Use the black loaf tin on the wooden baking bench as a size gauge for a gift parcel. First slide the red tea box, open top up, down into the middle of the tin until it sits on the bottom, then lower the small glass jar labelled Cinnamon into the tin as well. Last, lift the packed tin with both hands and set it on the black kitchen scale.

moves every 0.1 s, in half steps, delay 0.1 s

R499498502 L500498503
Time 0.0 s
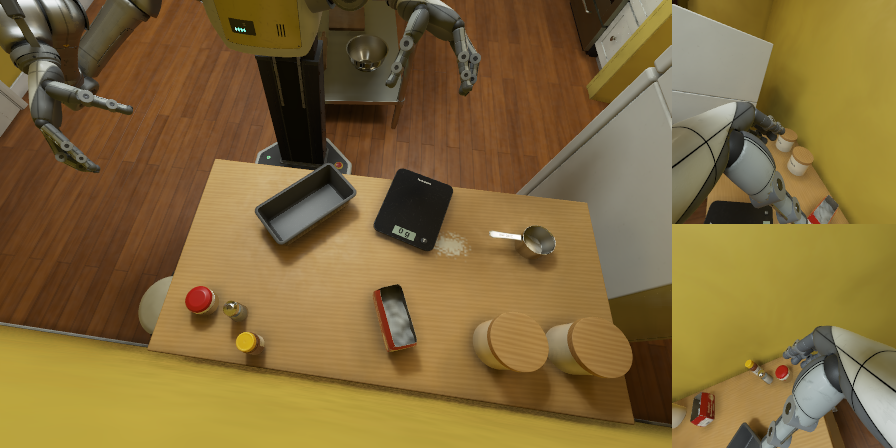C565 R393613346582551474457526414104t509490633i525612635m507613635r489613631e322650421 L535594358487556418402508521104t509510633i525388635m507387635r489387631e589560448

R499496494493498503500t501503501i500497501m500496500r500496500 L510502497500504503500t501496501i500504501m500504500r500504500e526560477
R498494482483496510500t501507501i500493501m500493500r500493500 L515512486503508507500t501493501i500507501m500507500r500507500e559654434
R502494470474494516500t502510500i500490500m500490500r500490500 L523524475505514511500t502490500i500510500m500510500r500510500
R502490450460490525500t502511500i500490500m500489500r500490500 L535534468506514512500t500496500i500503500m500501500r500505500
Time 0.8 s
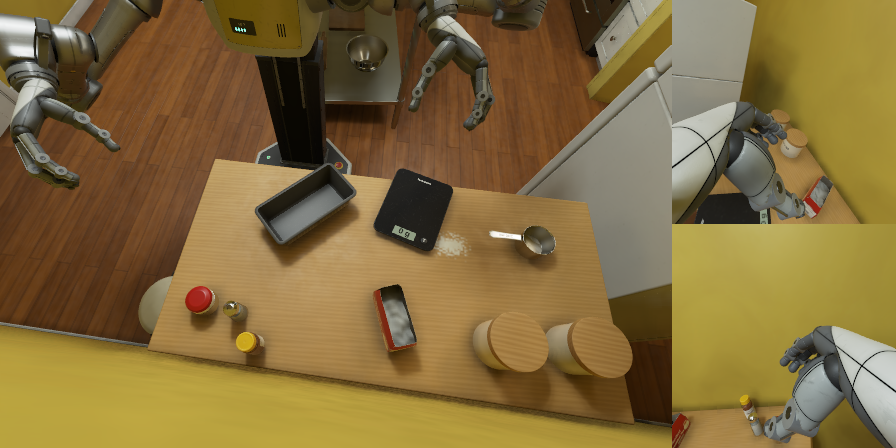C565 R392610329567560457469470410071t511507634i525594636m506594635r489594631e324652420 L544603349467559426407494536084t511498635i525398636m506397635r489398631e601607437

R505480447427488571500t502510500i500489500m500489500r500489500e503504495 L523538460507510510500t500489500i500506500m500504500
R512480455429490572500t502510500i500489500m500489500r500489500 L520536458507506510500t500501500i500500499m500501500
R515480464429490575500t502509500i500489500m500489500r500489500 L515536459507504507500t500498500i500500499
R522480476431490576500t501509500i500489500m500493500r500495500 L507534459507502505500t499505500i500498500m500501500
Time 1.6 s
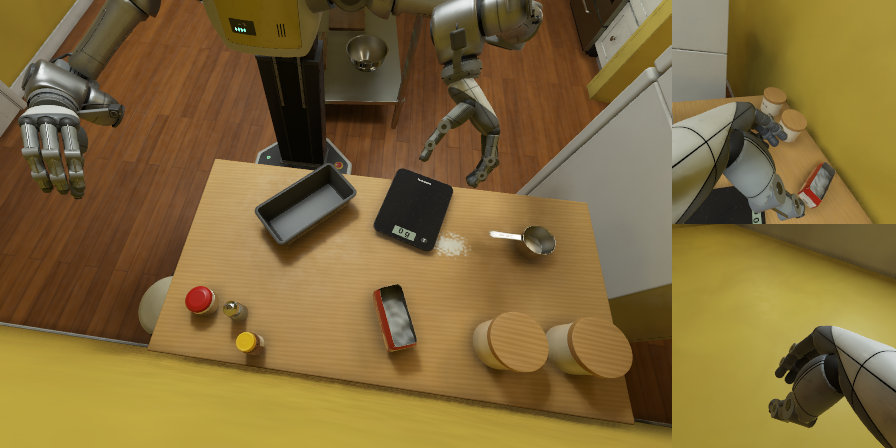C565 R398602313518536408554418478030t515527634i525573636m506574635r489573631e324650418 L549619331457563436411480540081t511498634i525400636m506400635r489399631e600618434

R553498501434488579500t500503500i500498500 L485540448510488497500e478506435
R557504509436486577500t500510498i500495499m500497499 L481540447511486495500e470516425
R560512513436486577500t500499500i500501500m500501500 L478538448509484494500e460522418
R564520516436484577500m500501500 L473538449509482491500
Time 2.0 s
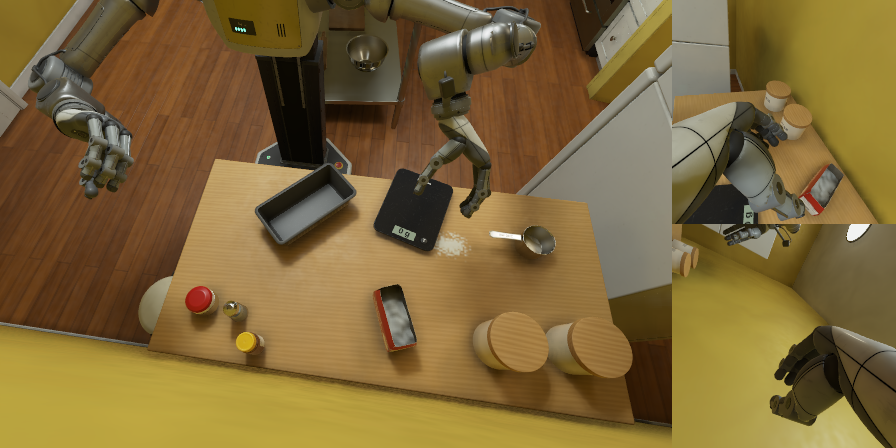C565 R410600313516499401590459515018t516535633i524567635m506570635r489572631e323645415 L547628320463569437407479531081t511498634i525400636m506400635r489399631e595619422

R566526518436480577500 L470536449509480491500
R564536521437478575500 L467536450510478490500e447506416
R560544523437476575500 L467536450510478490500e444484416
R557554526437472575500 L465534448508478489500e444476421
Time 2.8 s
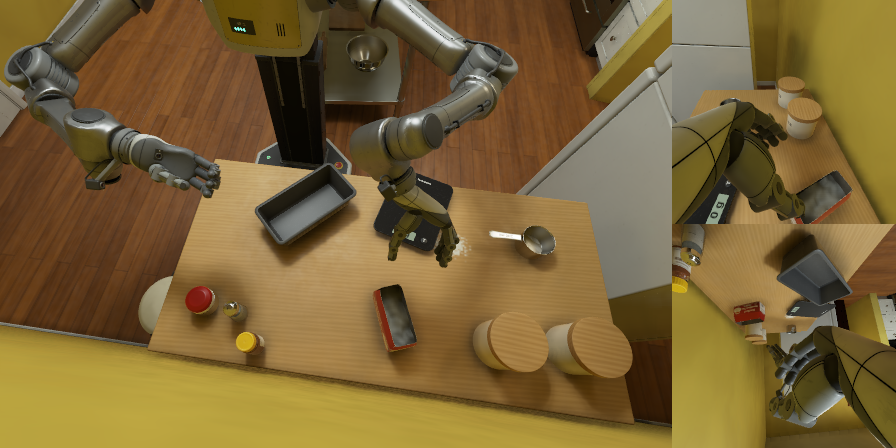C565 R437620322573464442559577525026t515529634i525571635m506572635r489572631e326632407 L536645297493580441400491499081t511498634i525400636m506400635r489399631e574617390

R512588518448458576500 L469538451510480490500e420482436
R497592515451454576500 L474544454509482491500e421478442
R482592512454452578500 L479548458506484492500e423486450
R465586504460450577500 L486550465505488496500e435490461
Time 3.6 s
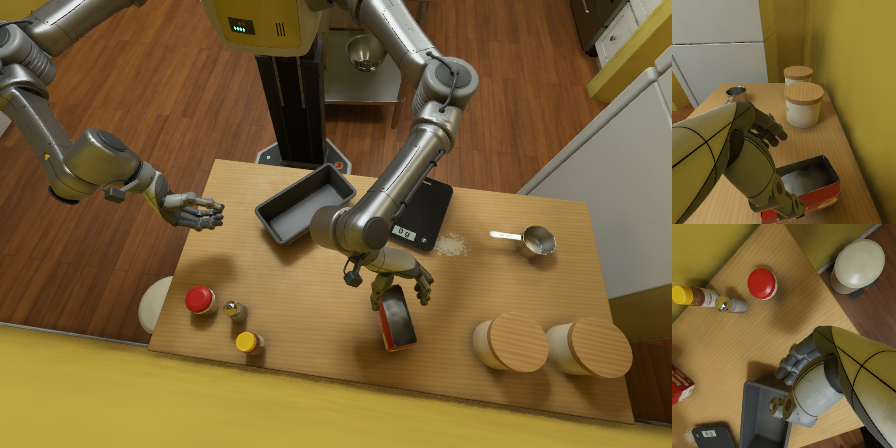C565 R429658328592540506463589473026t515529634i525571635m506572635r489572631e332611397 L530666280511585449402500479081t511498634i525400636m506400635r489399631e549610371

R465514495492480531500 Le489498495
R480508501497490518500
R493500503 L499496504
hold
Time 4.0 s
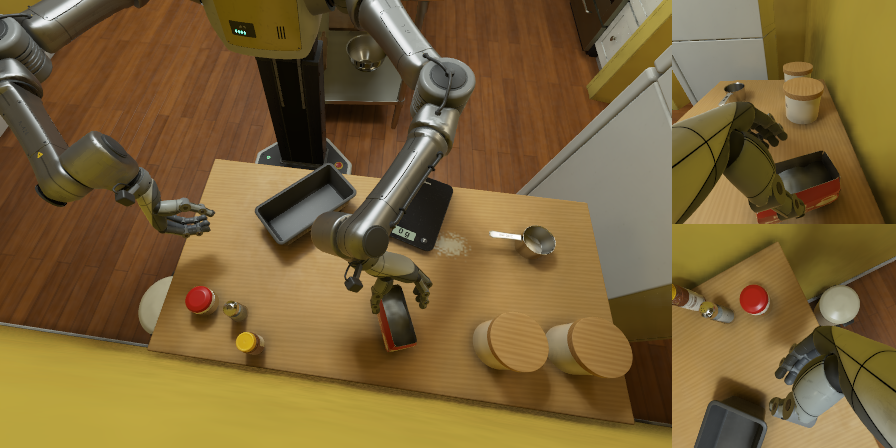C565 R422662327581557515451579463026t515529634i525571635m506572635r489572631e335606394 L530668280511586449402500479081t511498634i525400636m506400635r489399631e547610370

hold
L499498502
hold
hold
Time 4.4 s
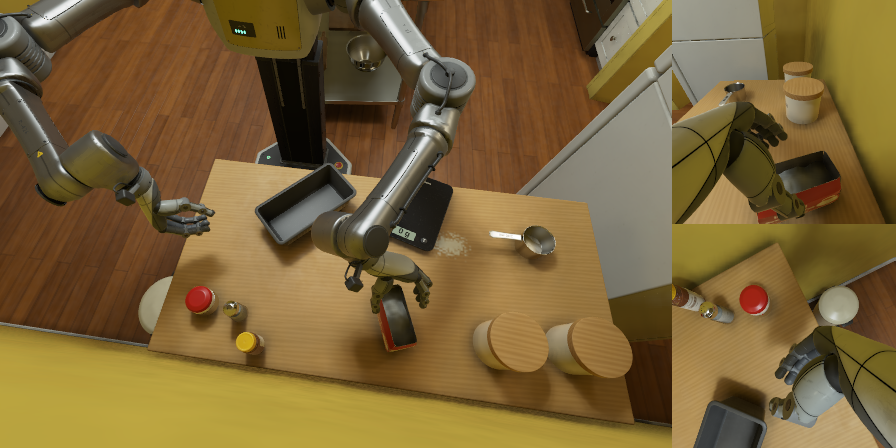C565 R422662327581557514451579463026t515529634i525571635m506572635r489572631e335605394 L530668280511586450402500479081t511498634i525400636m506400635r489399631e547610370

R499498504
hold
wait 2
L502514494i500502500m500502500r500502500
L503530485500502500500t500498500i500504500m500504500r500504500
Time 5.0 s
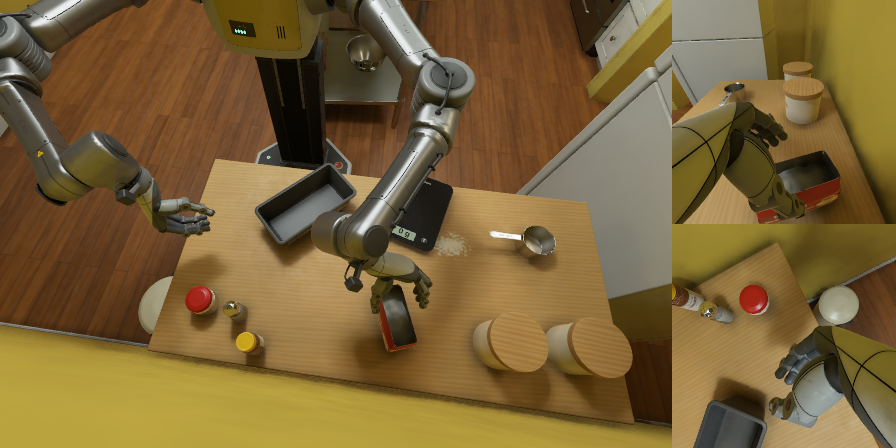C565 R422662327581557514451579463026t515529634i525571635m506572635r489572631e335605394 L530668280511586450402500479081t511498634i525400636m506400635r489399631e547610370

L503538485m500505500r500505500
L503536490i500504500m500505500r500505500
L501534496498502499500t500498500i500504500m500505500r500505500
L499528502i500504500m500505500r500505500
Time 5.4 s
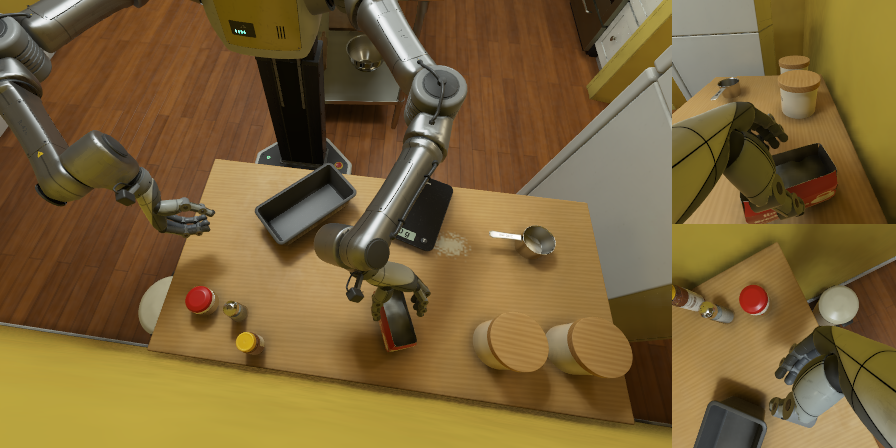C565 R422662327581557514451579463026t515529634i525571635m506572635r489572631e335605394 L531676276510586450402500480075t511496634i525404636m506405635r489404631e544614369

L499516504i500504500m500505500r500505500
Lt500498500i500504500m500505500r500505500
Li500504500m500505500r500505500
Lt500498500i500504500m500505500r500505500
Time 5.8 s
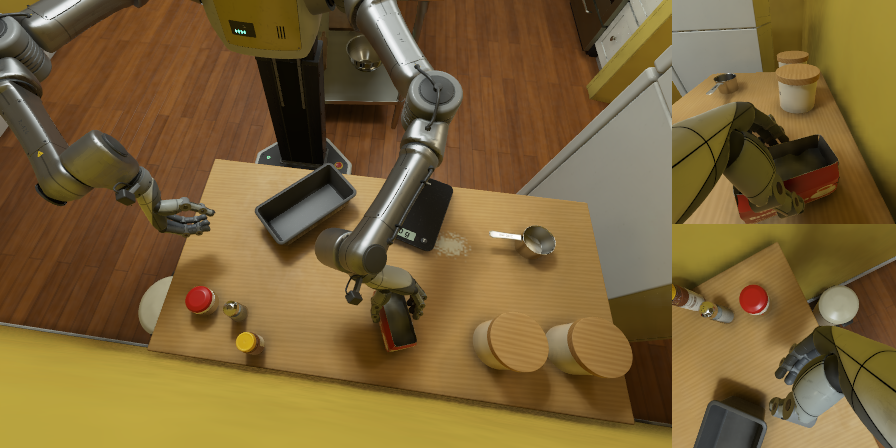C565 R422662327581557514451579463026t515529634i525571635m506572635r489572631e335605394 L531680276510586449402500481068t511495634i525409636m506411635r489411631e544616369

Lt500498500i500505500m500505500r499500500
Lt500498500i500505500m500505500r500498500
Lt500498500i500505500m500505500
Lt501497500i500505500m500500499
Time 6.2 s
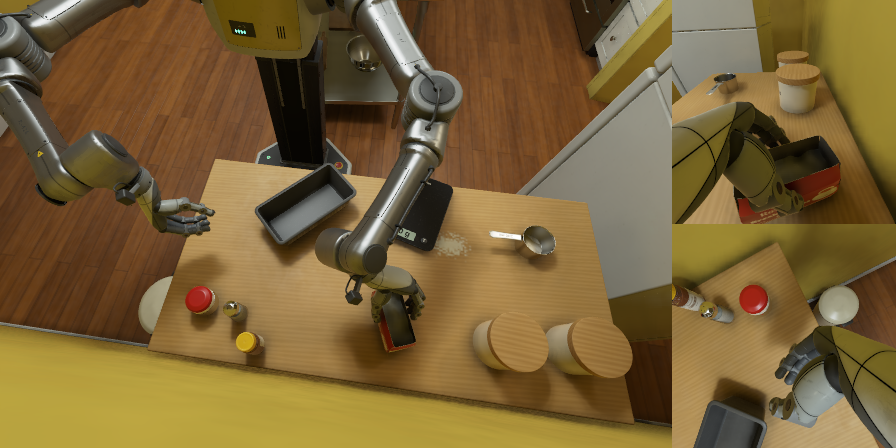C565 R422662327581557514451579463026t515529634i525571635m506572635r489572631e335605394 L531680276510586449402500481060t511493634i525415636m506417636r488412631e544616369

Lt500502500i500505500m500499500
Lt500501500i500501500m500501500
Lt500495500i500503500m500503500r500501500
Lt501489499i500504499m500504499
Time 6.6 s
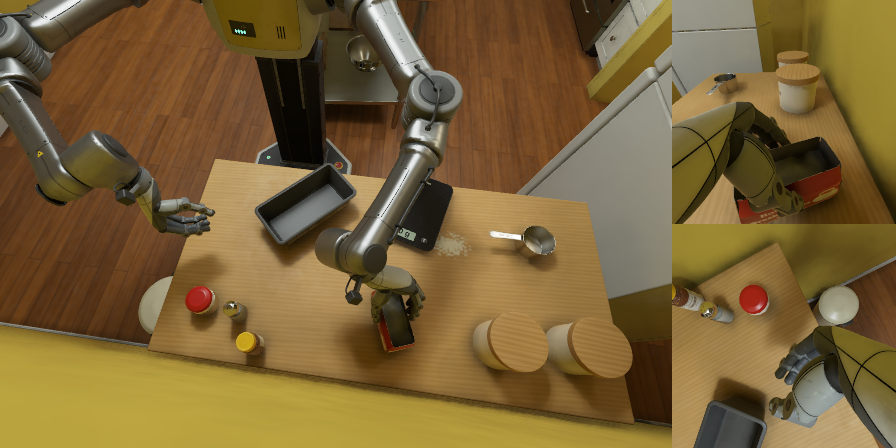C565 R422662327581557514451579463026t515529634i525571635m506572635r489572631e335605394 L531680276510586449402500481060t511494634i525418636m506418636r489411631e544616369

L498496503t501487499i500506499m500504499r500502500
L498494506t500489500
Lt501488500i499508499m500507499
Lt500488500r500502500
Lt501488499
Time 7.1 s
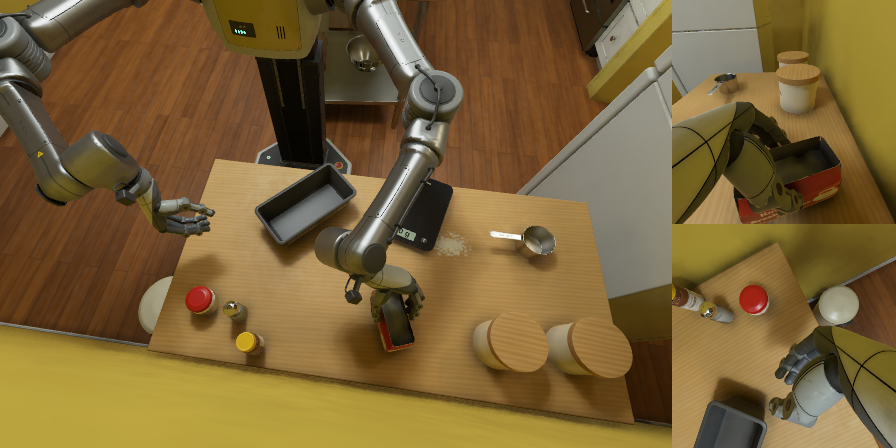C565 R422662327581557514451579463026t515529634i525571635m506572635r489572631e335605394 L531680277510586449402500481056t512491634i525419636m506419635r489413631e544616369

Lt501487499
L498484503t501487499m500505499r500502500
L497460505500502500500t501487500
L495434511500506500500t501487500
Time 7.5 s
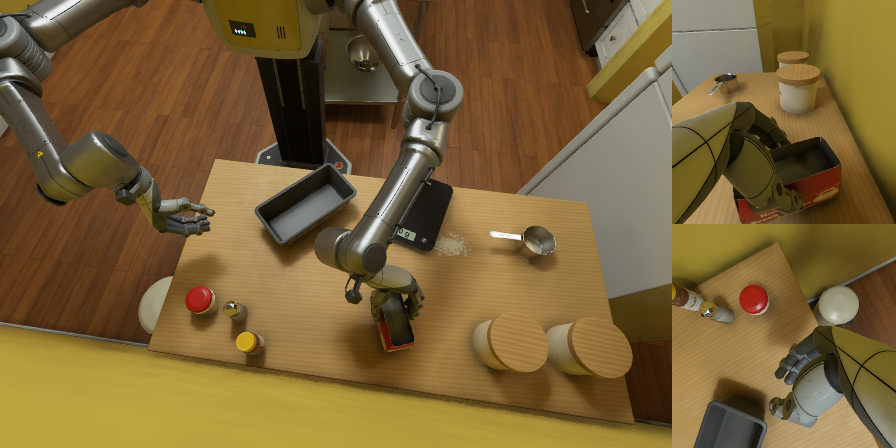C565 R422662327581557514451579463026t515529634i525571635m506572635r489572631e335605394 L531679277510586449402500481056t512492634i525420636m506420636r489415631e544616369

R499496504 L491414520500510500500t501487500r500502500
L481406533500516500500t501487500
L470414550500522500500t501487500
L457434570500530500500t501487500r500502500
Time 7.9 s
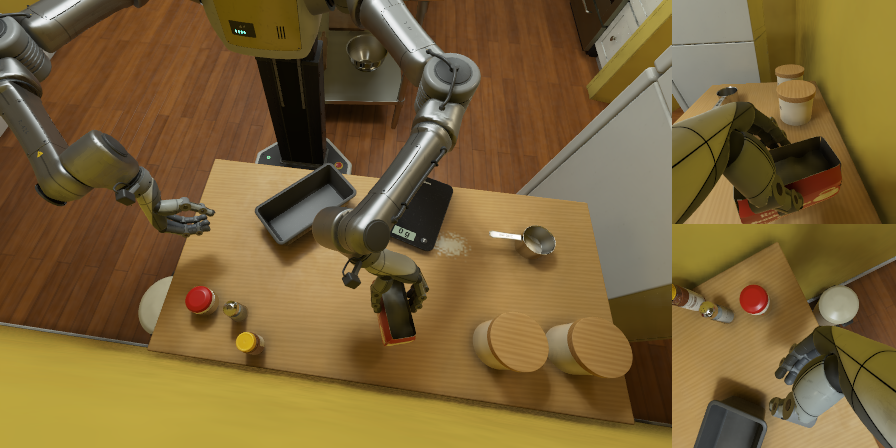C565 R423662327581557514451579463026t515529634i525571635m506572635r489572631e335605394 L529664280507586449401500488056t512492634i525420636m506419636r489417631e550607371

L445458588500538500500t501487499e556482535
L435478601502544501500t501487499e553490535
L434492607502546501500t501487499
L432500609502546501500t501487500
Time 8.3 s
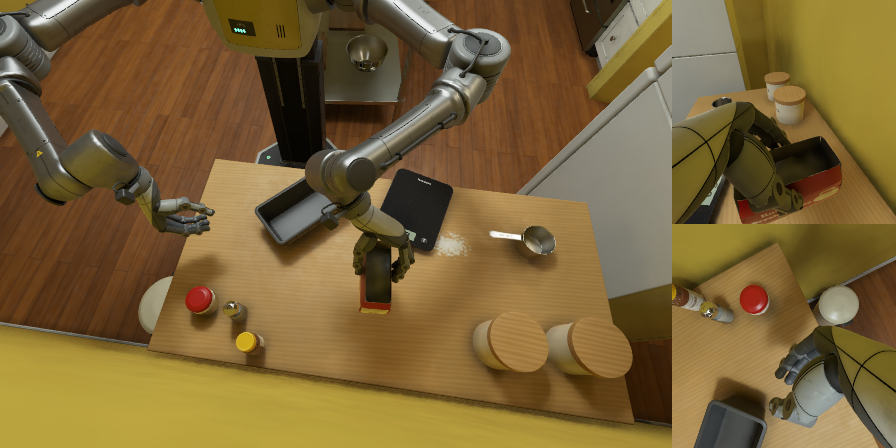C565 R422662327581557514451579463026t515529634i525571635m506572635r489572631e335605394 L518654296494585448401501513056t512492634i525420636m506420636r489418631e562601379

L432500606502546501500t500487500
L430500605502546501500t500487500
L429498607502546501500t501487500
L431498608503544500500t501487499
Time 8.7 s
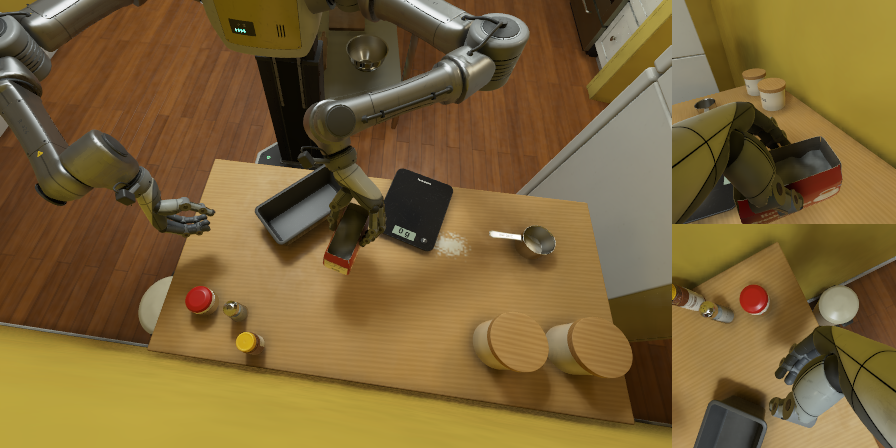C565 R423662327581557514451579463026t515529634i525571635m506572635r489572631e335605394 L503654318478585452410501543056t512492634i525420636m506420636r489418631e570599385

L432500606503544500500t501487499
L435500598502542501500t501487499
L443504587502536501500t500487500
L452510571502530501500t500487500
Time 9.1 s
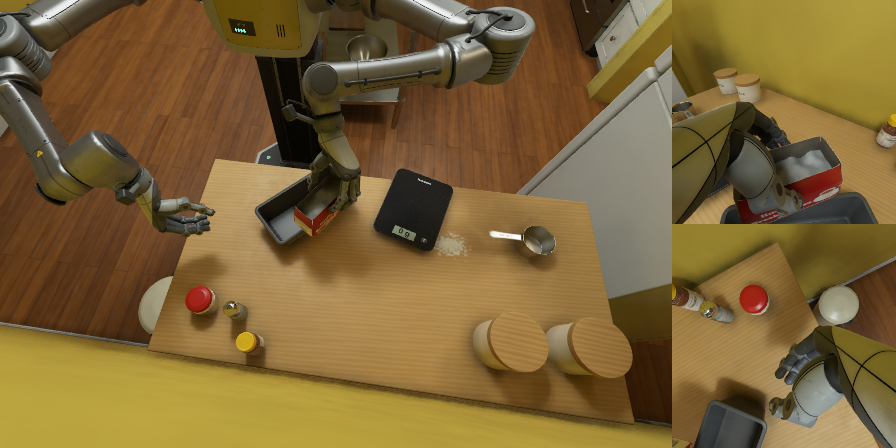C565 R422662327581557514451579463026t515529634i525571635m506572635r489572631e335605394 L489654339465585462427501568056t512492634i525420636m506420636r489418631e572598387

L466518552502524501500t500487500
L478518531502516501500t501486500
L490510515t501486500
Lt500487500
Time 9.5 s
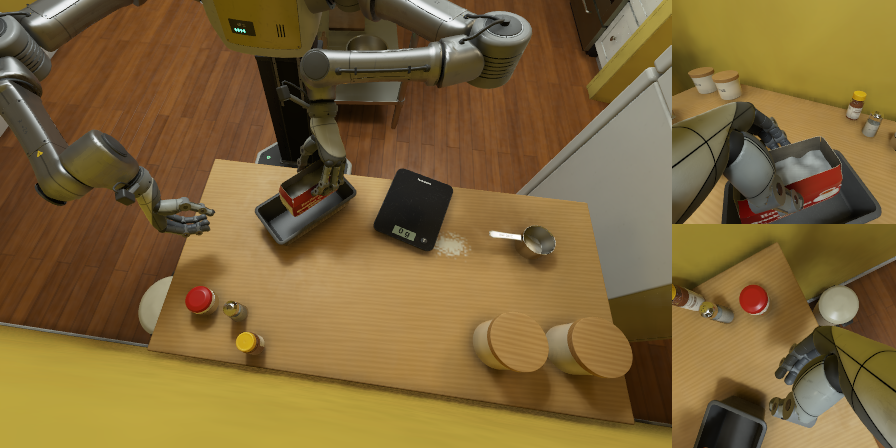C565 R422662327581557514451579463026t515529634i525571635m506572635r489572631e335605394 L482657350459585468439500580056t512492634i525420636m506420636r489418631e571600386

L499498504t500487499
Lt500487499
L498506503t500486499
L497524500501502498500t500487500
L496542499t500487500
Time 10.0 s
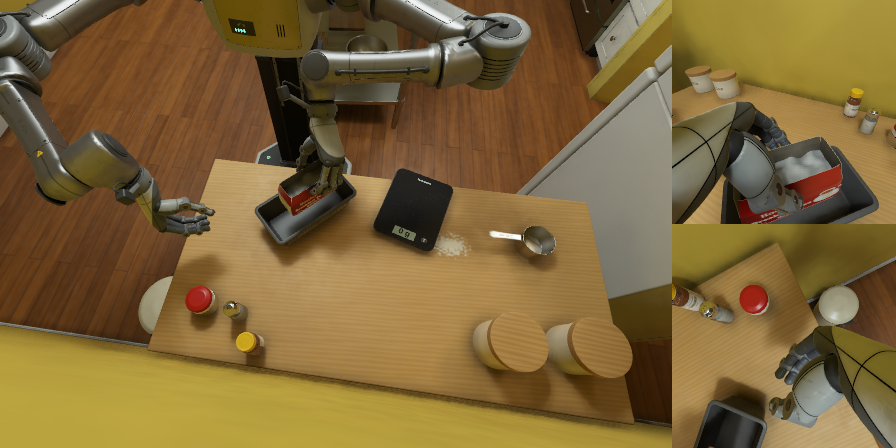C565 R422662327581557514451579463026t515529634i525571635m506572635r489572631e335605394 L481658350458585469440500580056t512492634i525420636m506420636r489418631e571600386

L497550500t500487500
L499552502t500486499
L499550504t500486499e495528494
L499544504t500486499
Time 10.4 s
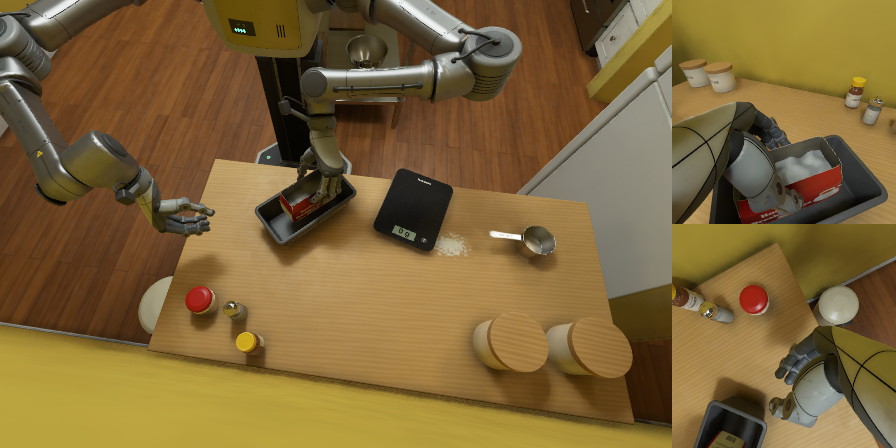C565 R422662327581557514451579463026t515529634i525571635m506572635r489572631e335605394 L481669350459586470441500581056t512492634i525420636m506420636r489418631e570607385

L499534504t500487500
L499526502t500487500
L499520502t500487500
L500514503t500486499
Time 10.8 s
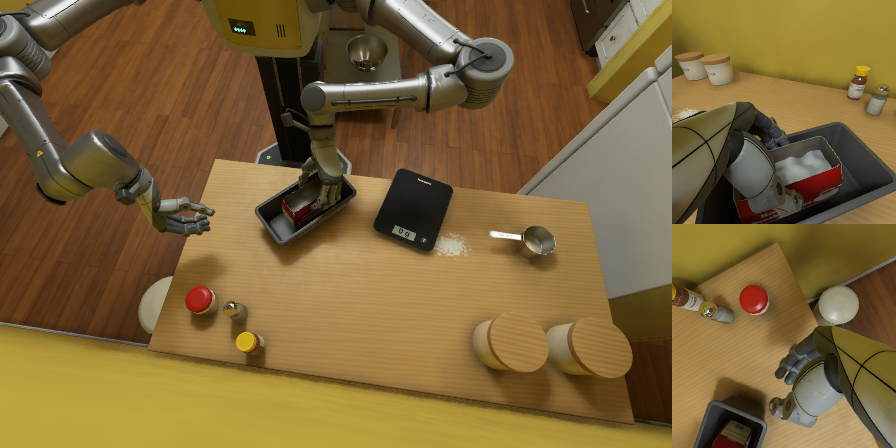C565 R422662327581557514451579463026t515529634i525571635m506572635r489572631e335605394 L481677350459586470441500581056t512492634i525420636m506420636r489418631e569612384

L500506503t500486499
Lt500487499
Lt500487500
Lt500487500
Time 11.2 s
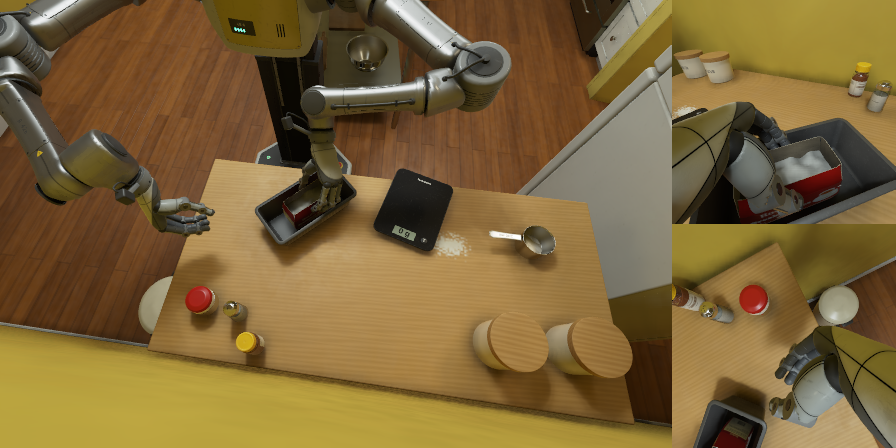C565 R422662327581557514451579463026t515529634i525571635m506572635r489572631e335605394 L481679350459586470441500581056t512492634i525420636m506420636r489418631e569613384

Lt500493500i500504499m500503499
Lt500499500i500501500m500501500r500501500
Lt500500499i500499500m500499500r500499500
Lt500500499
L500484503t500499500i500498500m500498500r500498500
L499462502t500500501i500498500m500498500r500498500
L499438502t500501501i500497500m500497500r500497500
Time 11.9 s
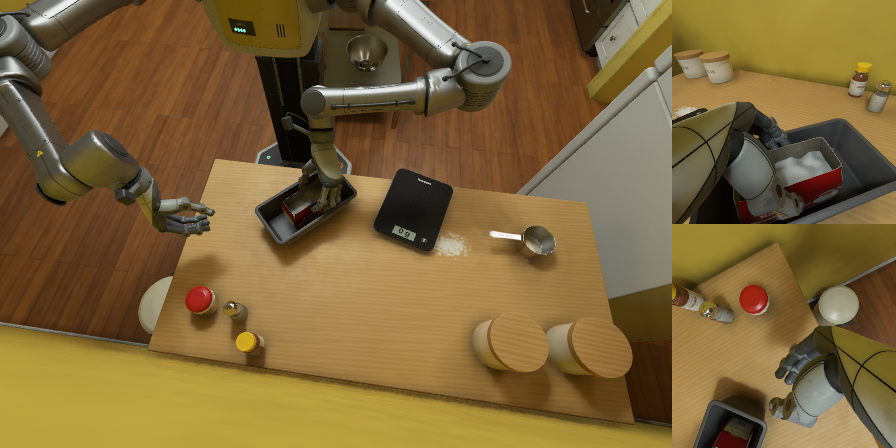C565 R422662327581557514451579463026t515529634i525571635m506572635r489572631e335605394 L481678350459586470441500581060t511494633i525419636m506419636r489417631e569612384

L497422500t500502500i500498500
L495410497500498500500t500500499i500497500m500497500r500496500
L494404491499498502500t500498500i500494500m500494500r500495500
L489404477499496502500t501497500
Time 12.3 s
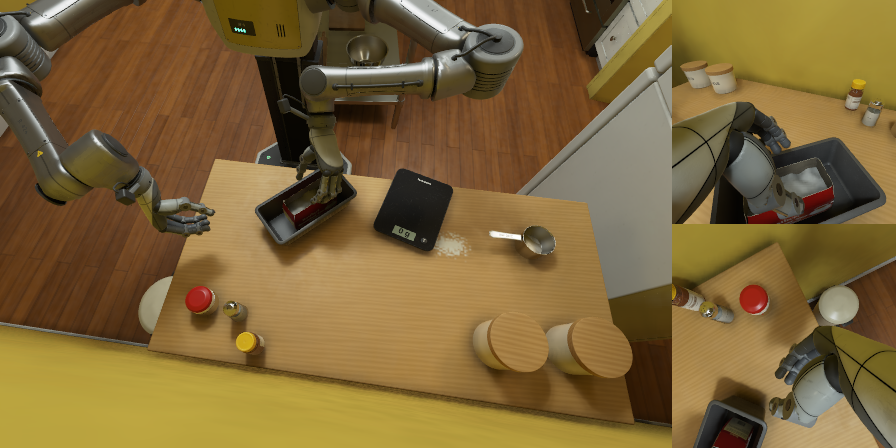C565 R423662327581557514451579463026t515529634i525571635m506572635r489572631e335605394 L481663349459586469440500580064t511496634i525416636m506415636r489414631e570603385

L483408458499494502500t501496501
L474424433498490503500t501496500
L466450407495488504500
L458474389494484505500t501497500e442504457
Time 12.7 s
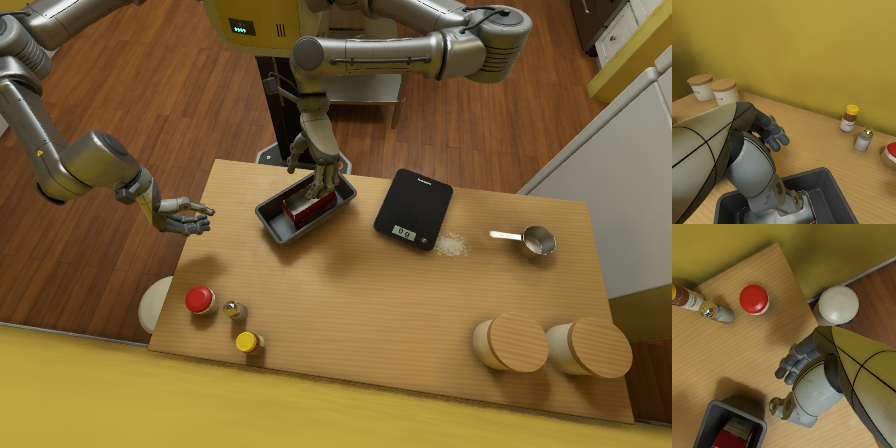C565 R423662327581557514451579463026t515529634i525571635m506572635r489572631e335605394 L477645341459585467437500577065t512491634i525411636m507410636r489410631e567594383

L457490381494484505500
L455498380494484505500
L455500380492484504500t500499500
L457500381492482504500
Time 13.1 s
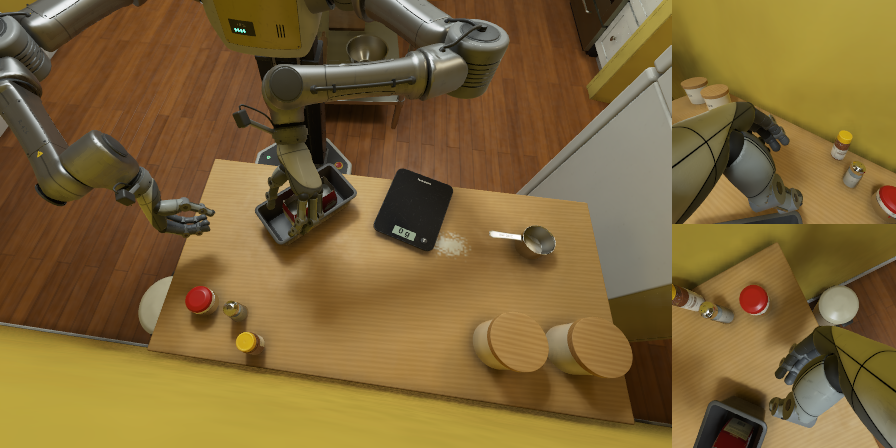C565 R422662327581557514451579463026t515529634i525571635m506572635r489572631e335605394 L469642316460583460429499570062t512489634i525410636m507410636r489410631e554596374

L457500381492482504500
L455500380492484504500
L455500380492484504500
L460510388492484504500
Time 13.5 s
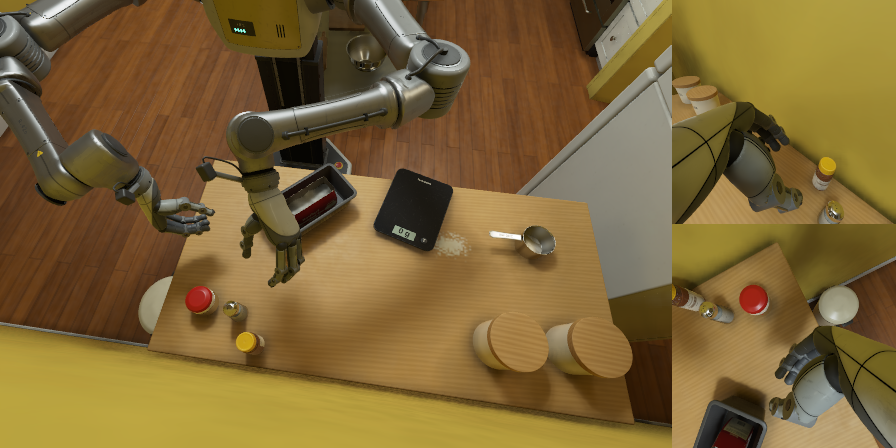C565 R422662327581557514451579463026t515529634i525571635m506572635r489572631e335605394 L460642290463580453421499561062t512488634i525410636m507410636r489410631e537599366

L465528401492486504500
L473548424493490503500
L485570452494492501500
L493578475
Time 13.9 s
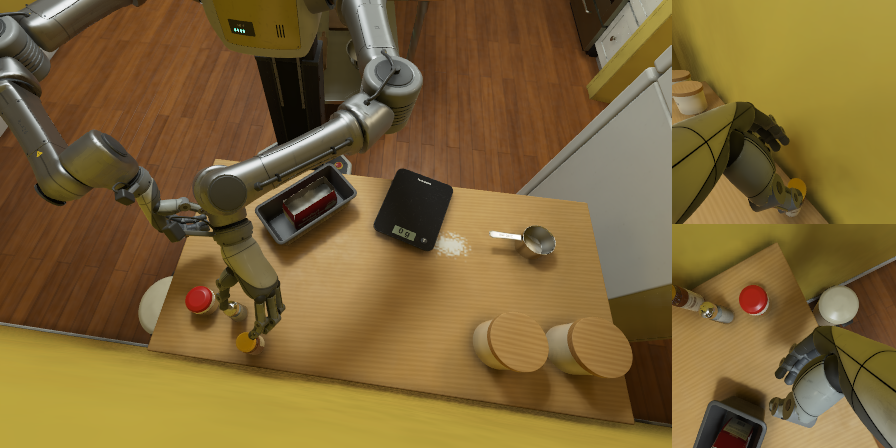C565 R422662327581557514451579463026t515529634i525571635m506572635r489572631e335605394 L453647269466578448416499554062t512488634i525410636m507410636r489410631e519603361

L498570489496498499500
L500548497
L500522500
L500506503
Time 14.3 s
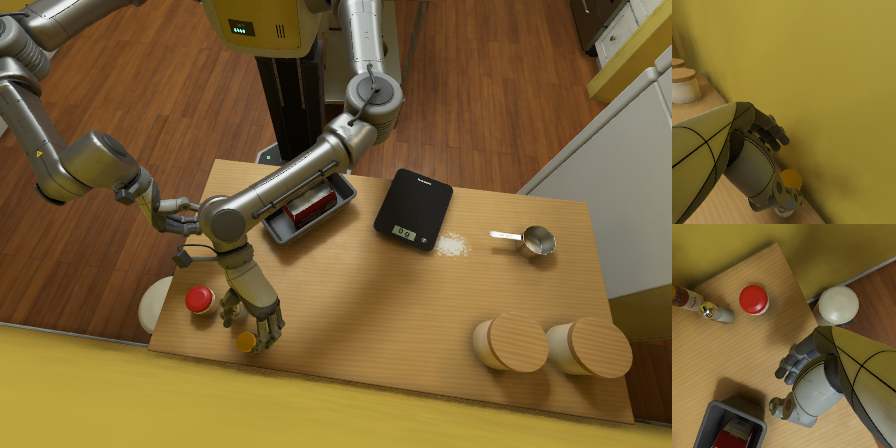C565 R422662327581557514451579463026t515529634i525571635m506572635r489572631e335605394 L452660265467577445415500552062t512488634i525410636m507410636r489410631e513611361

hold
hold
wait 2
L503498502
hold
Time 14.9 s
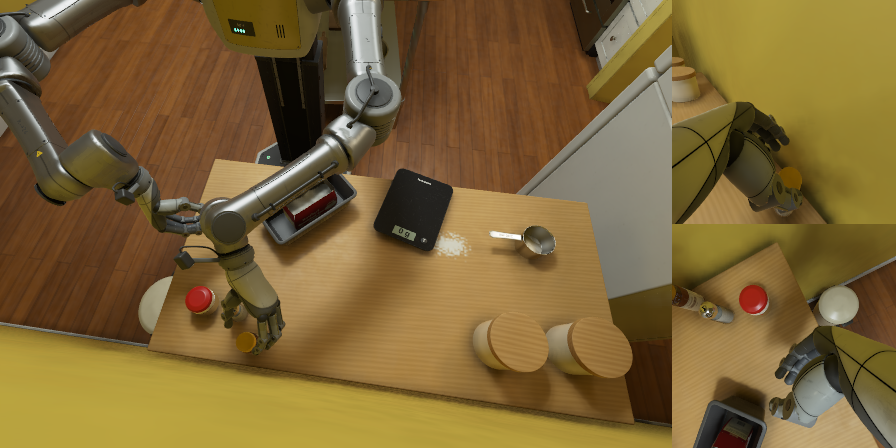C565 R422662327581557514451579463026t515529634i525571635m506572635r489572631e335605394 L451661265467577445415500552062t512488634i525410636m507410636r489410631e513611361

hold
hold
L497514498t500497500i500503500m500503500r500503500
L491532491t500496500i500502500m500502500r500506500
L491540491t501489499i500506499m500504499
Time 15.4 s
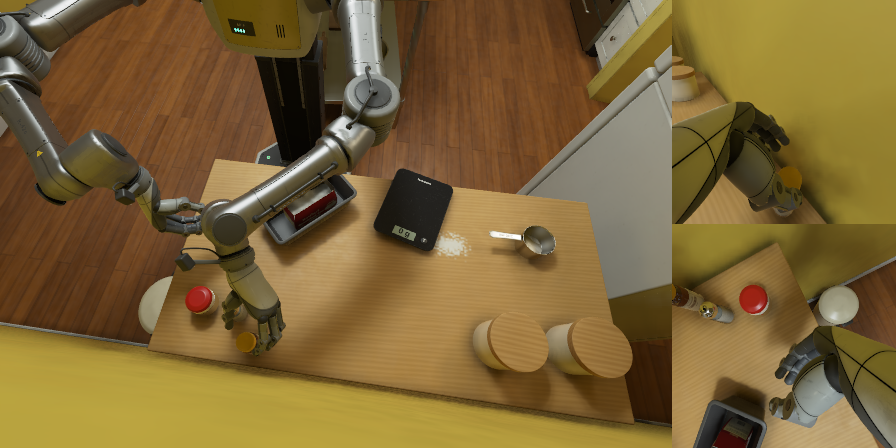C565 R422662327581557514451579463026t515529634i525571635m506572635r489572631e335605394 L451663264467577445415500552059t512487634i525412636m507411636r489411631e513612361

L495536494t500499500i500502500r500501500
L498534499t500498500i500504500m500506500r500502500
L502528501t500497500i500506500m500508500r500506500e480508501
L502516504t501492500i500509500m500510500r500509500e481500499
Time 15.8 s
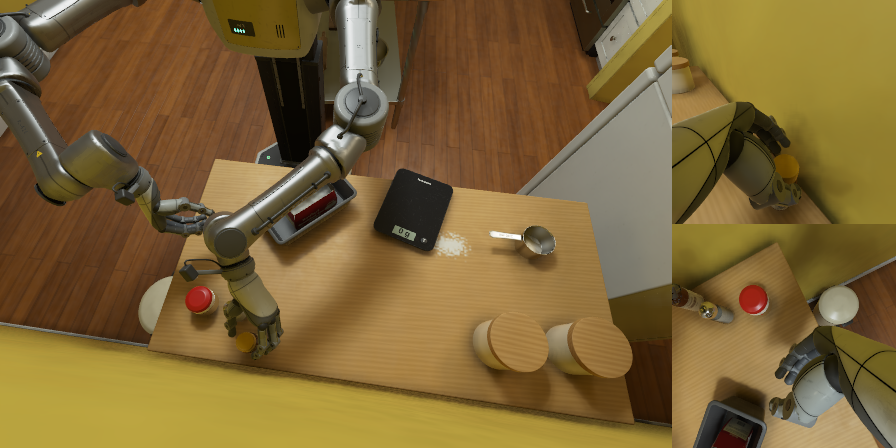C565 R422662327581557514451579463026t515529634i525571635m506572635r489572631e335605394 L450672262467577445415500552050t513483634i525416635m506416635r489415631e509616361

L500502503499500502500t502490500i500510500m500505500
Lt501497500i500505500m500505500r500505500
L502498504t500501500i500501500m500501500r500505500
Lt500493498i500503499m500503499r500505500
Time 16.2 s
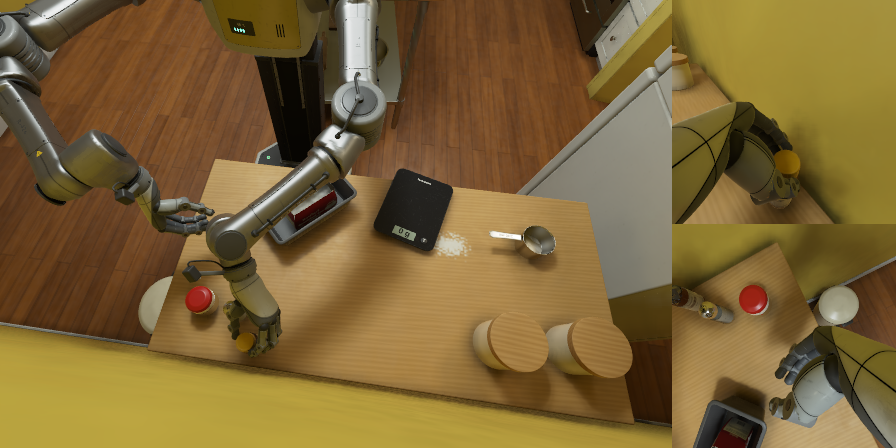C565 R422662327581557514451579463026t515529634i525571635m506572635r489572631e335605394 L450673262466576445415500552036t514477634i525425635m506424635r489425631e508615361

Lt501483496i499508498m500504498
Lt502479495i499510497m500506498
Lt501481495
Lt501481495i499512497m500508498r500502500
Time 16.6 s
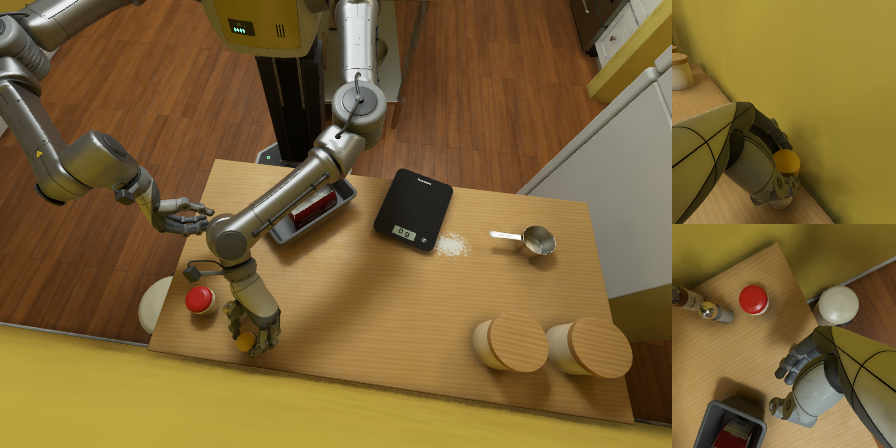C565 R422662327581557514451579463026t515529634i525571635m506572635r489572631e335605394 L450673262466576445415500552032t515473633i525426635m507423635r489429631e508615361

Lt501481495m500509498
Lt501482495
Lt501481495
L500496503t501481496
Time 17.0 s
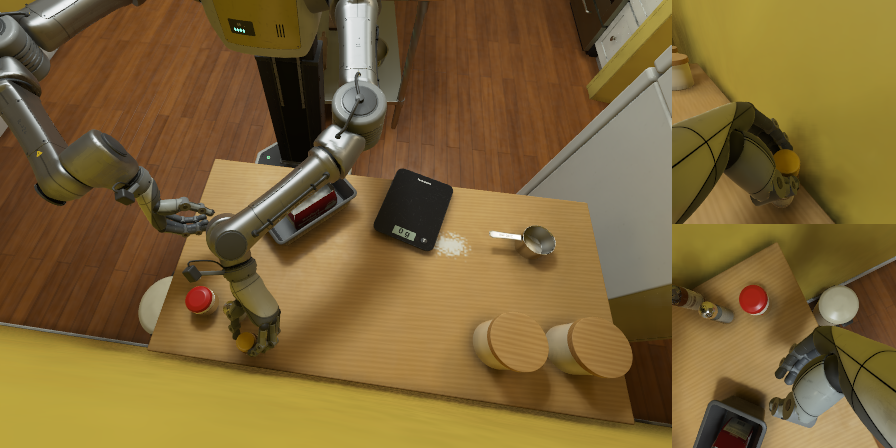C565 R422662327581557514451579463026t515529634i525571635m506572635r489572631e335605394 L450673262466576445415500552032t515474633i525427635m507424635r489430631e508615361

L502476504t501481496
L504448508500502500500t501481495i499510498
L504420512500506500500t501480495
L506402516500508500500t501480495
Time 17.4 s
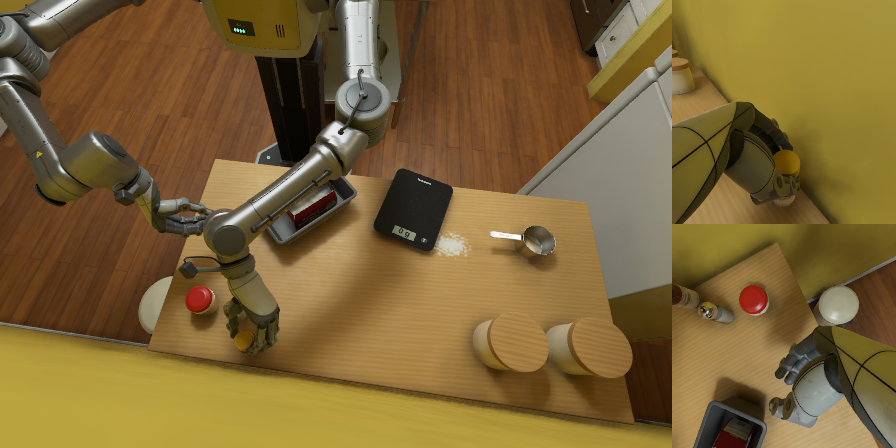C565 R422662327581557514451579463026t515529634i525571635m506572635r489572631e335605394 L450667263466577445415500553032t515474634i525427635m507424635r489431631e509613361

L508400533500514500500t501481495
L512408548499522502500t501481495
L520430576500532500500t501482495
L524454601500542500500t501482496m500507498
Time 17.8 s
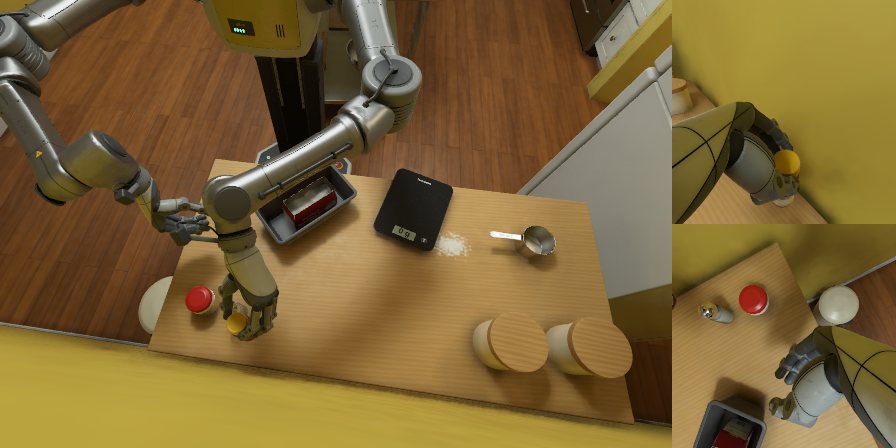C565 R422662327581557514451579463026t515529634i525571635m506572635r489572631e335605394 L451648270460576449422500562032t515474634i525427635m507424635r489431631e521602362

L529476619502550501500t501483496i498509498
L528490623502554501500t501483496
L527498625502554501500t501483496
L526500626502552501500t501483496
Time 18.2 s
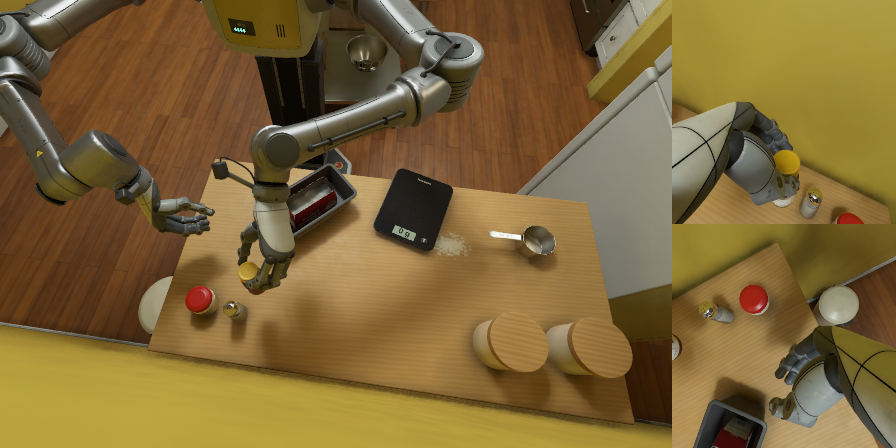C565 R422662327581557514451579463026t515529634i525571635m506572635r489572631e335605394 L456644295445576465447501585032t515474634i525426635m507424635r489431631e546597370

L524500625502552501500t501483496
L524500622503550500500t501483496
L520504610503546500500t501483496
L517510593502538501500t500483496
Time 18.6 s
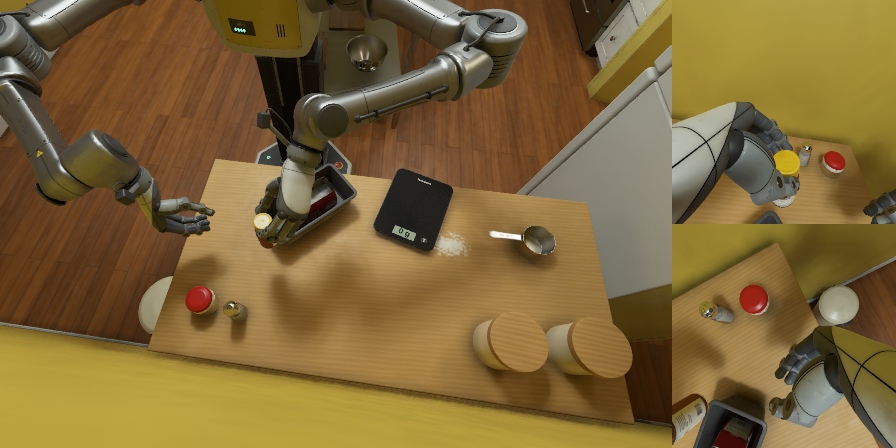C565 R422662327581557514451579463026t515529634i525571635m506572635r489572631e335605394 L461644320437577486479500598032t515474634i524426635m507424635r489431631e566596382

L511520567502528501500t500484496
L508530545502520501500t500484496
L501524523t500484496
Lt500483496
